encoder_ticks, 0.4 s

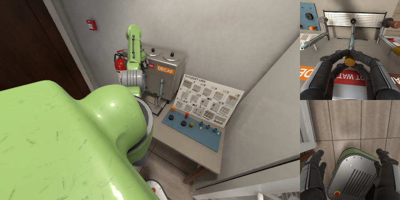R joints 0 -32 43 29 154 50 -31, 224 -234 436, -3 -15 -99, -89 -45 9, 126, tips 18 -74 147, 18 74 147, -18 74 147, -18 -74 147. L joints 61 54 48 17 66 -142 -63, 416 719 1087, 23 5 -97, -46 88 -6, 0, tips 19 6 146, 18 -8 146, -18 -7 145, -18 8 145. Torso joints 655. Base. Head 58 46. Camera 74 71 1503, 37 59 -72, 85 -53 0
2048,1689,2534,2382,3805,2615,1697,126,18,-74,147,18,74,147,-18,74,147,-18,-74,147,2747,2667,2592,2244,2802,436,1326,0,19,6,146,18,-8,146,-18,-7,145,-18,8,145,655,0,0,2048,2711,2568

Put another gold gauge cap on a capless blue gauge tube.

2048,1688,2534,2382,3805,2615,1697,126,18,-74,147,18,74,147,-18,74,147,-18,-74,147,2748,2657,2591,2252,2798,442,1321,0,19,-1,142,18,4,140,-18,3,141,-18,-2,141,655,0,0,2048,2711,2568
